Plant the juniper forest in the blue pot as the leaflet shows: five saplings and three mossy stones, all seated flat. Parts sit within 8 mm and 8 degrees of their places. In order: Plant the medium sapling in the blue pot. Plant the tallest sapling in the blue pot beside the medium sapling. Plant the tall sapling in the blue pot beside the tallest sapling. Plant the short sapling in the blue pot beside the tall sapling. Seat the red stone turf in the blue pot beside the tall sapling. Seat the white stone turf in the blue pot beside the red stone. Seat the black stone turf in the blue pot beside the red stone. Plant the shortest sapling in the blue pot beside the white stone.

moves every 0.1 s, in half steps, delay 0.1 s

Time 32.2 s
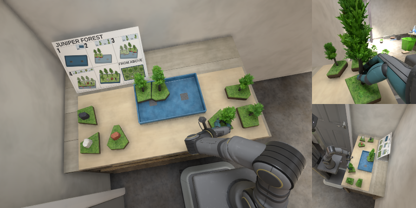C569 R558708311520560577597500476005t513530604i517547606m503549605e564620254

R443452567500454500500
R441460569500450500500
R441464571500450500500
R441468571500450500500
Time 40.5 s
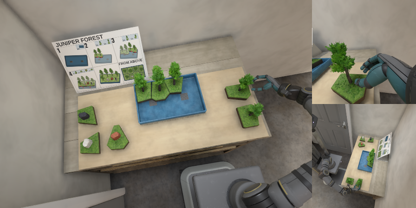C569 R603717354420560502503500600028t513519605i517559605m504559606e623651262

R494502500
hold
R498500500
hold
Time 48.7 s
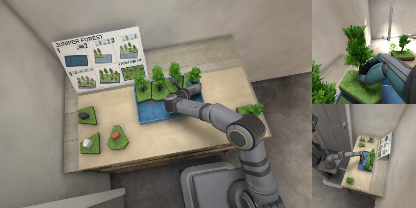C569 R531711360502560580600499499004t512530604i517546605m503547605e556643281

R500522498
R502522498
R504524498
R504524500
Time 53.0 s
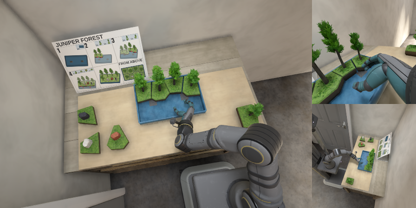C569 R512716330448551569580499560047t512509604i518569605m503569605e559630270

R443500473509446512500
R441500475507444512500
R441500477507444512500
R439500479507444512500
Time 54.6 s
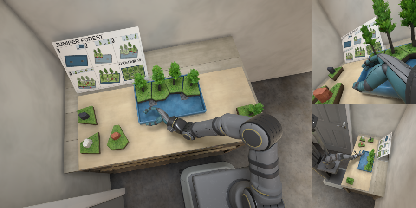C569 R471714315408533480479501598047t512509604i518569605m503569605e565640281

R435490483507448482500
R435490483511450479500
R433488485511450479500
R431490485513450483500
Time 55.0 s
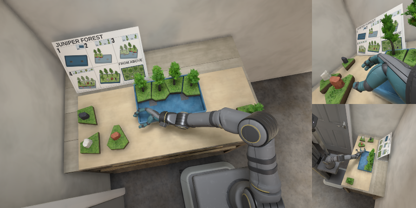C569 R461713312420541457453501588047t512509604i518569605m503569605e565645284

R425492482511450485500
R419494476509454490500
R416496468506462494500
R426504466502474496500
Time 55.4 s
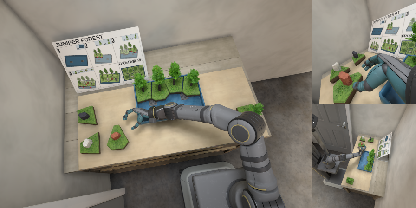C569 R450712309436549441433500574047t512509604i518569605m503569605e554649284

R442510467500484498500
R463512476
R479508485
hold
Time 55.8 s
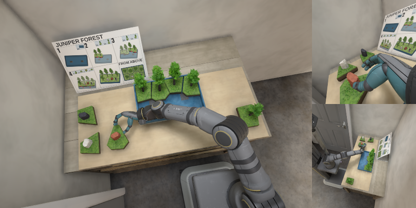C569 R441713304442550436426501567047t512509604i518569605m503569605e547652283

hold
hold
hold
R498506494
R491512488t500502500
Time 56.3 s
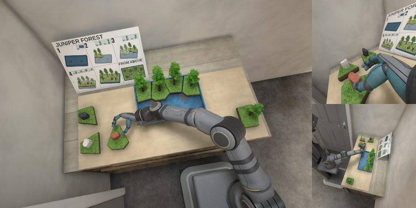C569 R441714303442550436426501567047t512509604i518569605m503569605e546653283

R483518479500500502500i500499500m500499500
R477522475t500503500i500497500m500497500
R475526471t500504500i500498500m500499500
R477528473t501510500i500494500m500497500
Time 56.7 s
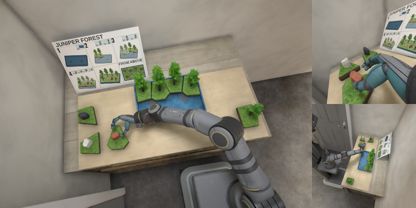C569 R438717300442550436426500567044t513511604i518567605m503568605e545655283

R481524477t500504500i500496500m500496500
R487518483t500504500i500495500m500495500
R494510490t500503500i500495500m500495500
Ri500495500m500495500
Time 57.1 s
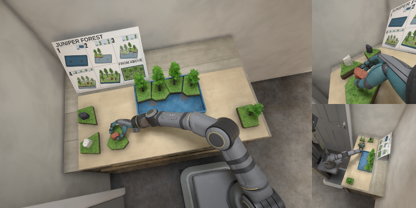C569 R435720297442550436426500567033t513517604i518562605m504563605e543658283

R500500498t500503500i500495500m500495500
Rt500503500i500495500m500495500
Rt500503500i500497500m500495500
Rt500499500i500501500m500495500
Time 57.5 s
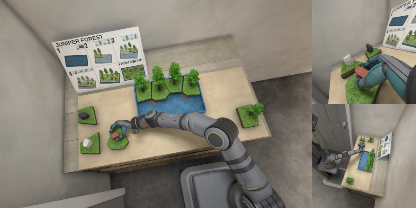C569 R434721297442550436426500567025t513520604i518558606m504558605e543658283

Ri500501500m500497500
Rt500509498i500493498m500498499
R502494500t501520495i500487497m500496498
R502488500t502526492i499483495m500493497
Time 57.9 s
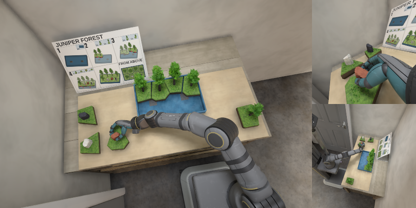C569 R434721296442550436426500567022t513521604i518556605m504556605e543658283

R502476502t502524492i499485495
R502468500t503524492i499483495m500491497
R502464500
R502468500
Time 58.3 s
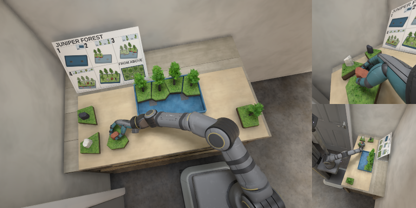C569 R434718296442550436426500567021t511522604i517555606m503556605e543656282

R502476500e506490498
R502484500
Rt506525491
hold
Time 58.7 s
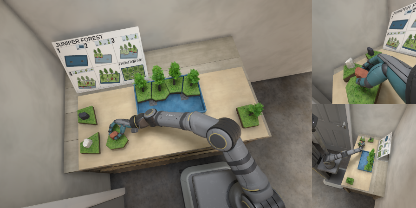C569 R434715296442550436426500567021t511522604i517555606m503555605e544655282

R502496502
hold
R504494502
R512476505500502500500
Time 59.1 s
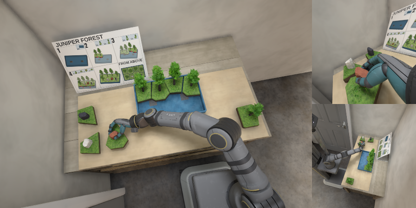C569 R434715297442550436426500567021t512522604i517555606m503555605e544655282

R523456511500506500500
R545438522500514500500
R568430531500524500500
R590430540500534500500e598430497
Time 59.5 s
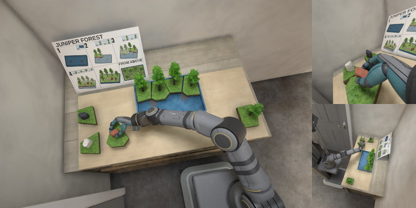C569 R439708299438550439430500571021t512522604i517555606m503555606e549648281

R602436543500540500500e608432493
R608442545500542500500e603432479
R610446543500542498500e582424456
R612450545500542498500
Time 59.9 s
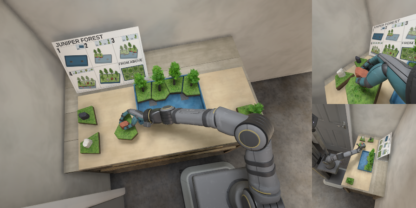C569 R454699306426549454446500584021t512522604i517555606m503555606e564637279

R612452545500542498500
R606454545500540500500
R598458543500536500500
R586462540500528500500
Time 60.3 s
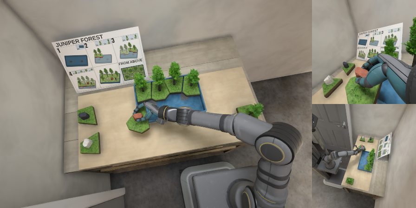C569 R469692313419550470465500594021t512522604i517555606m503555606e571626267

R572468533500520500500
R549478524
hold
R512494505
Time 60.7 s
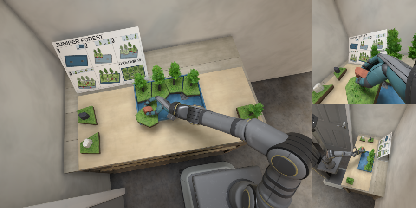C569 R478688318417550477473500596021t512522604i517555606m503555606e574622261

hold
hold
hold
B499502500
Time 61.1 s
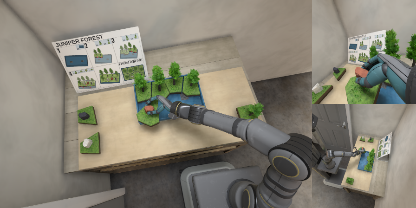C569 R478688318417550477474500596021t512522604i517555606m503555606e574622261

B498509500
B496520500
B493532500
B490542500
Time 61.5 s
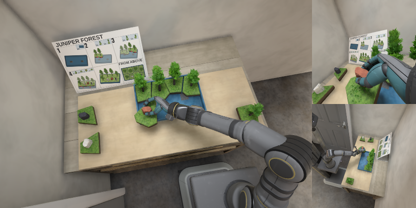C569 R472688316416550477473500596021t512522604i517555606m503555606e568622259

B488551499
B487559499
B486565499
B485569500
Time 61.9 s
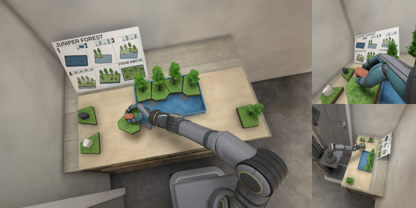C569 R451688307416550477474500596021t512522604i517555606m503555606e546622250

B484571500
B484572499
Rt506524491i500483493 B484570499
B485567499
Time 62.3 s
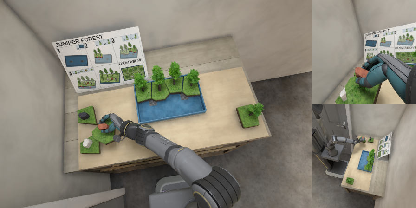C569 R424688297416550478474500597021t512522604i517555606m503555606e519622240

B486563500
B488557500
B489548500
B491538499
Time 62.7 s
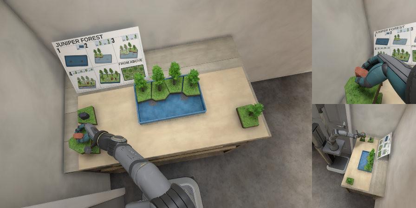C569 R401688288417550478474500597020t514522604i517555605m503555605e497622231

B493528499
B496518500
hold
hold
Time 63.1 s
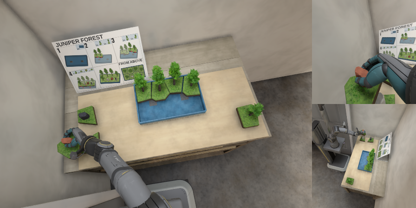C569 R394688285416550478474500597020t514522604i517555605m503555605e489622228

hold
hold
hold
Rt503524491i500484494
